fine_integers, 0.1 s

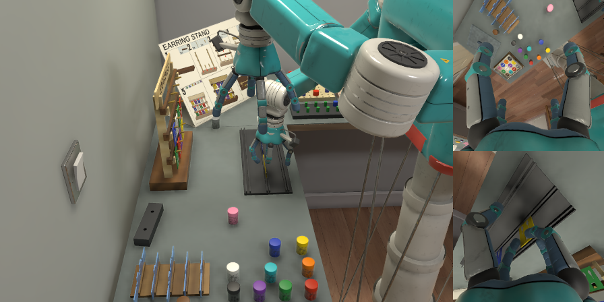R 372 -243 66, 9 -2 -100, 98 -15 9, 72, tips 0 -58 123, 1 0 119, 0 28 123, -30 0 123. L 457 120 428, 0 0 -100, 1 -100 0, 126, tips 0 73 123, 73 0 123, 0 -73 123, -73 0 123. Base. Camera 560 861 812, -5 -84 -54, -100 8 -3
37157,-24307,6629,23325,19987,867,7244,0,-5759,12341,89,0,11864,0,2824,12303,-2993,0,12300,45664,11983,42793,31414,226,-25,12610,0,7272,12312,7278,0,12309,0,-7278,12309,-7280,0,12308,0,0,0

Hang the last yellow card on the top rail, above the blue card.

37078,-24249,6510,23160,19849,1138,7265,0,-5744,12313,65,0,11941,0,2764,12316,-3001,0,12296,45639,11976,42804,31414,226,-26,12610,0,7273,12311,7278,0,12309,0,-7278,12309,-7280,0,12308,0,-1,0
